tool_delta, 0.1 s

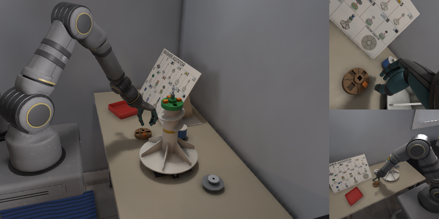R -47 571 953, 0 100 0, 95 0 31, 22, tips 13 22 105, 18 57 105, 3 57 105. Base. Camera 657, 2 47 88, 100 -5 0

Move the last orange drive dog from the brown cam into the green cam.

R515496536499500501501t500500500m500500500 B500500500
